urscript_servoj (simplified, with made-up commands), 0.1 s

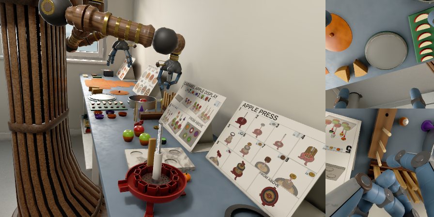R joints 7 80 -89 92 86 -87 4, 581 179 208, -10 9 -99, 17 98 7, 0, tips 0 34 121, 30 0 179, 0 30 179, 18 0 147. L joints -49 -66 103 139 83 -116 138, 216 602 286, 0 0 -100, 71 -71 0, 195, tips 0 110 179, 110 0 179, 0 -110 179, -110 0 179. Torso joints 448. Base. Camera 495 -1229 479, 5 96 -28, 100 -2 9
right: servoj([0.1296, 1.3894, -1.5470, 1.6010, 1.4936, -1.5160, 0.0627])
right: rq_move(255)
right: set_thumb([0.000, 0.034, 0.121])
right: set_index([0.030, 0.000, 0.179])
right: set_middle([0.000, 0.030, 0.179])
right: set_ring([0.018, 0.000, 0.147])
left: servoj([-0.8476, -1.1602, 1.7971, 2.4238, 1.4486, -2.0161, 2.4090])
left: rq_move(0)
left: set_thumb([0.000, 0.110, 0.179])
left: set_index([0.110, 0.000, 0.179])
left: set_middle([0.000, -0.110, 0.179])
left: set_ring([-0.110, 0.000, 0.179])
set_torso([0.448])
set_base([0.000, 0.000, 0.0000])

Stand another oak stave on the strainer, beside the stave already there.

right: servoj([0.0239, 1.3821, -1.5344, 1.4603, 1.4702, -1.4807, 0.1247])
right: set_ring([0.018, 0.000, 0.146])
left: servoj([-0.8473, -1.1599, 1.7977, 2.4241, 1.4497, -2.0160, 2.4090])
set_base([0.000, 0.000, -0.0001])
